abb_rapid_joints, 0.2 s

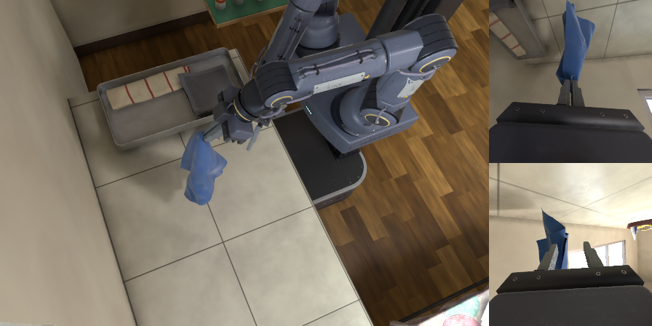R joints -59 51 -29 122 -11 -45 11, 462 132 167, 67 63 -39, -69 73 0, 50. L joints -45 18 -40 83 -2 51 -11, 568 179 381, 55 -14 -82, 25 97 0, 3. Torso joints 516. Base. Camera 714 575 1230, -21 -33 -92, -92 39 7
T_ROB_R: MoveAbsJ [-59.5,51.3,-28.6,122.1,-11.1,-45.1,11.3], vmax, fine, tool0;
T_ROB_R: g_MoveTo 50.1;
T_ROB_L: MoveAbsJ [-44.6,17.9,-40.3,82.5,-2.4,51.4,-10.7], vmax, fine, tool0;
T_ROB_L: g_MoveTo 3.2;
Set_torso [516.3];
Set_base [0.0,0.0,0.0];

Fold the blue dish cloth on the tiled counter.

T_ROB_R: MoveAbsJ [-59.6,51.9,-28.6,122.2,-10.5,-46.6,11.0], vmax, fine, tool0;
T_ROB_L: g_MoveTo 6.0;
